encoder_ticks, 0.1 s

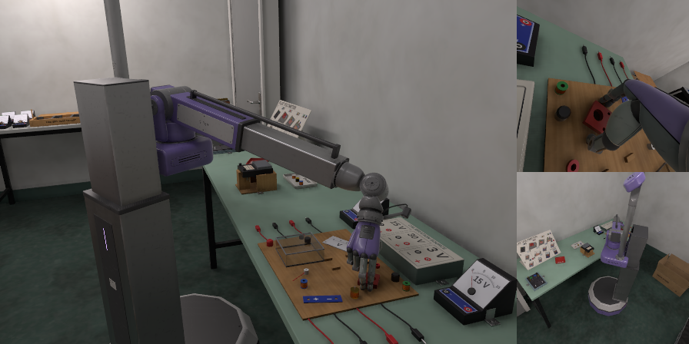R joints 82 77 304 -38 -72 87, 52 -813 21, 0 0 -100, -93 -36 0, 66, tips 15 7 122, 23 88 123, 6 88 123, -9 31 78, -18 32 70. Torso joints 696. Base. Camera -777 -1274 606, 67 68 -31, 71 -71 -4
2986,2926,304,1616,1233,3037,66,15,7,122,23,88,123,6,88,123,-9,31,78,-18,32,70,696,0,0,2048

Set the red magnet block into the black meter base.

2987,2927,305,1617,1229,3040,58,15,12,122,23,86,123,6,83,123,-9,31,77,-17,32,71,696,0,0,2048
